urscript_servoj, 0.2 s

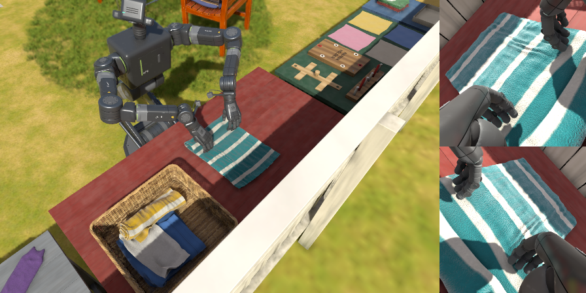R joints 109 31 -106 87 86 -57 40, 591 -99 820, -22 0 -98, 92 34 -21, 44, tips 15 17 125, 21 76 125, 4 76 125, -12 77 122, -28 79 109. L joints 108 29 -104 86 85 -58 41, 589 83 819, -22 1 -97, -91 34 21, 44, tips 15 -17 124, 21 -76 125, 4 -76 125, -13 -76 122, -27 -78 109. Torso joints 175. Base. Camera 1262 -702 1951, -41 45 -79, 72 69 2
servoj([1.8998, 0.5452, -1.8419, 1.5115, 1.4964, -0.9933, 0.6913]) # right
rq_move(137) # right
set_thumb([0.015, 0.017, 0.125]) # right
set_index([0.021, 0.076, 0.125]) # right
set_middle([0.004, 0.076, 0.125]) # right
set_ring([-0.012, 0.077, 0.122]) # right
set_little([-0.028, 0.079, 0.109]) # right
servoj([1.8880, 0.5102, -1.8229, 1.5051, 1.4777, -1.0136, 0.7225]) # left
rq_move(138) # left
set_thumb([0.015, -0.017, 0.124]) # left
set_index([0.021, -0.076, 0.125]) # left
set_middle([0.004, -0.076, 0.125]) # left
set_ring([-0.013, -0.076, 0.122]) # left
set_little([-0.027, -0.078, 0.109]) # left
set_torso([0.175])
set_base([0.000, 0.000, 0.0000])

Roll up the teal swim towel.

servoj([1.9138, 0.5750, -1.8724, 1.6048, 1.3136, -0.9180, 0.8238]) # right
set_thumb([0.015, 0.017, 0.124]) # right
set_index([0.021, 0.077, 0.125]) # right
set_middle([0.004, 0.077, 0.125]) # right
set_ring([-0.012, 0.077, 0.121]) # right
set_little([-0.028, 0.078, 0.110]) # right
servoj([1.9004, 0.5412, -1.8528, 1.6025, 1.2923, -0.9383, 0.8572]) # left
set_middle([0.004, -0.077, 0.125]) # left
set_little([-0.027, -0.079, 0.109]) # left
